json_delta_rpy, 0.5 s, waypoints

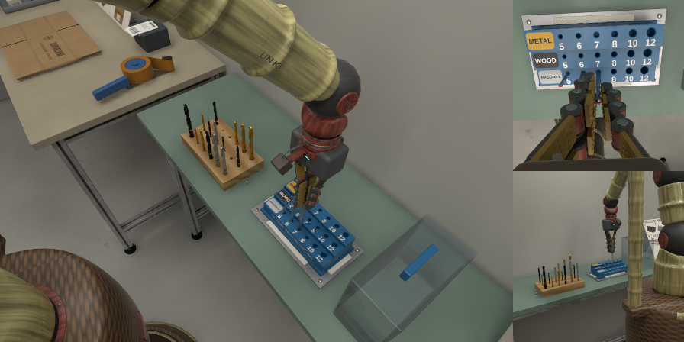R 606 35 1016, -1 0 -100, 23 -97 0, 5. Camera 360 -275 1576, 25 59 -77, 92 -40 -1

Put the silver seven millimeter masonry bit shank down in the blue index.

{"arm": {"position": {"x": -0.6, "y": 0.3, "z": -29.4}, "rotation": {"roll": 0.0, "pitch": -0.3, "yaw": 0.0}, "grip": 0.00}}
